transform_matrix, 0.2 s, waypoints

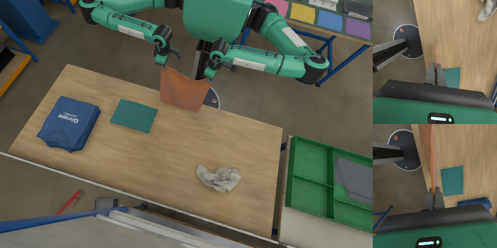R 413 -176 1283, -1 0 -100, 100 0 -1, 3. L 414 77 1288, 0 0 -100, 96 -29 0, 3. Base. Camera 1034 64 2123, -38 -4 -93, -28 96 8
right matrix: 0.000 1.000 -0.006 0.413 1.000 0.000 0.003 -0.176 0.003 -0.006 -1.000 1.283; gripper: 0.003
left matrix: 0.287 0.958 0.003 0.414 0.958 -0.288 0.000 0.077 0.001 0.003 -1.000 1.288; gripper: 0.003
base: 0.000 0.000 0.000

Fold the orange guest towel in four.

right matrix: 0.002 1.000 -0.006 0.410 1.000 -0.002 0.004 -0.176 0.004 -0.006 -1.000 1.256; gripper: 0.000
left matrix: 0.271 0.963 0.002 0.411 0.963 -0.271 0.001 0.080 0.001 0.002 -1.000 1.262; gripper: 0.006
